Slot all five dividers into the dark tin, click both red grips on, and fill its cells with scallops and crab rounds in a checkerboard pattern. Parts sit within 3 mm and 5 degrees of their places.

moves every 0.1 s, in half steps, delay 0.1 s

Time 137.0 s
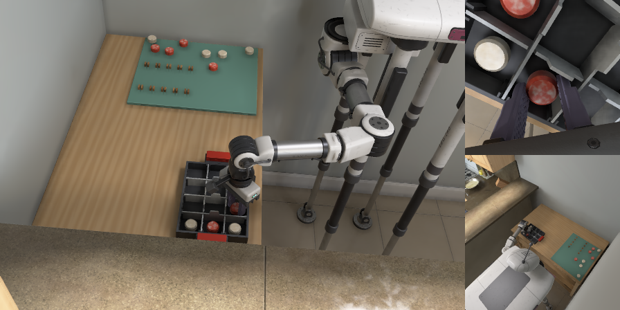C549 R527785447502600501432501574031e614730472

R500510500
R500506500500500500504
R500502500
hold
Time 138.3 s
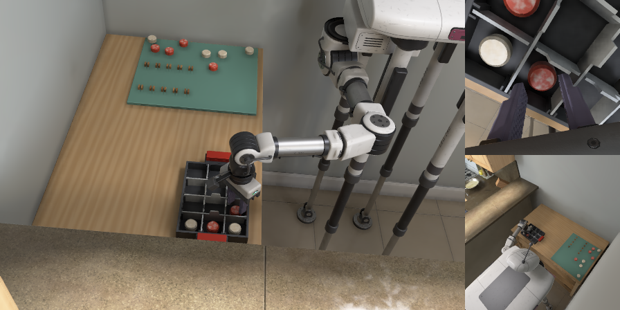C549 R527779447502600501432500574035e614727472

R497452543
R496468568500500500507
R494486594
R493498609
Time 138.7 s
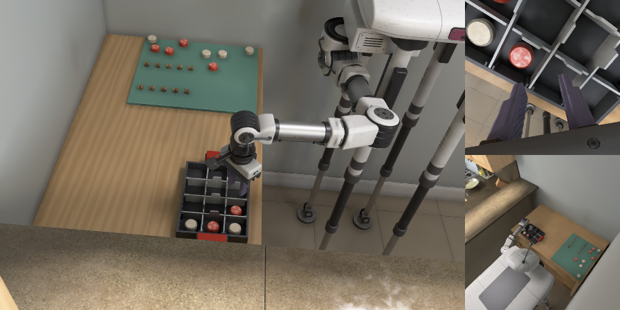C549 R526770457501600500432501574035e614722472

R493504617e498502499
R491502617
R491502617
R491504617
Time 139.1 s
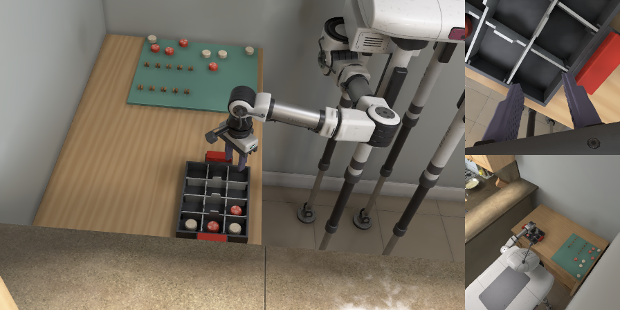C549 R525770480501600500432501574042e615721472

R493504617
R493504617
R494502615
R493502617503500499500
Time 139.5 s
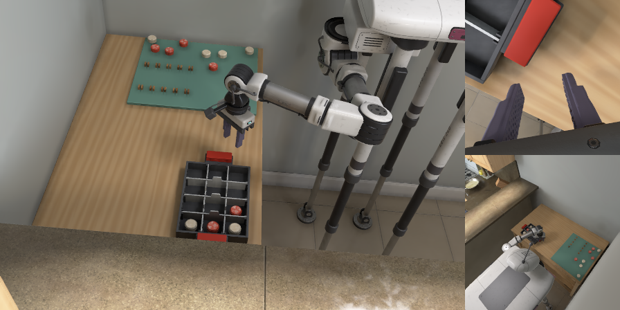C549 R523771503501600499432501574042e609719472

R491502617
R492502615e429492505
R492502615e422490509
R492502615e416486514
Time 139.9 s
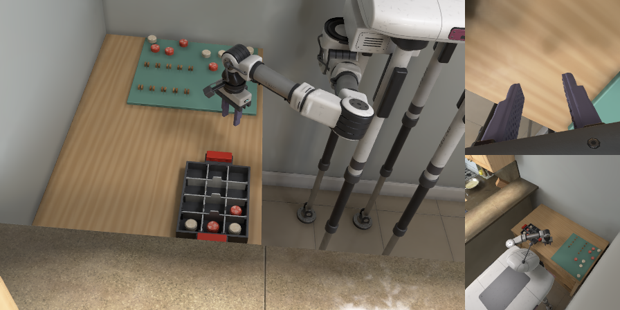C549 R522771527501600500432501574042e596716473

R492502615e407482522
R494504615e403484529
R492502615e401480536
R492502615e398482546
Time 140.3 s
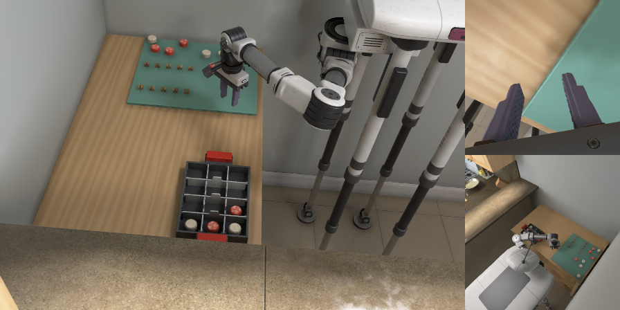C549 R520772550501600500432501574042e577713477

R492502613e397482554
R492502615e397486562
R492502615
R492502615
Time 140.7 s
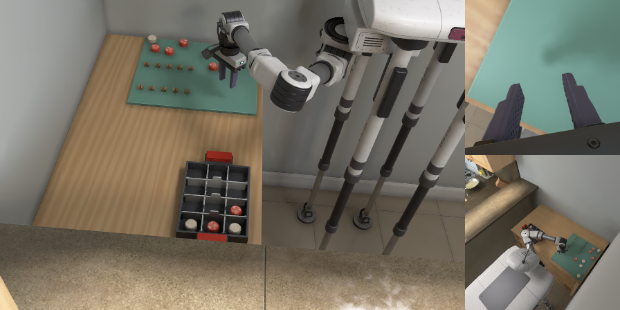C549 R518772573501600499432501574042e556709488

R492502615
R492502615500498500500
R490502614
R490502614
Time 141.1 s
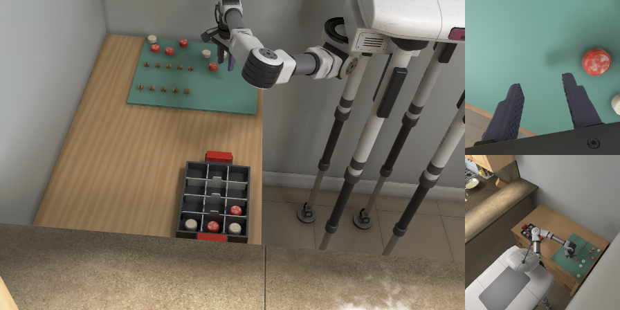C549 R517773597501600499432501573042e538706506

R490502612e439502602
R492504608e448504601
R492514594e458510589
R493522575e469512574
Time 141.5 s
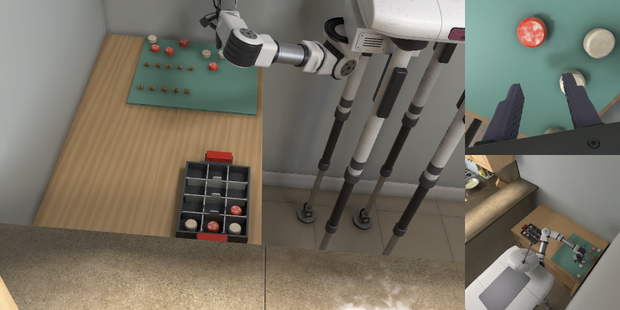C549 R515773619501600499432502573042e525706527

R496530547e479518546
R499532525e488516526
R500526508e494514506
R499516502
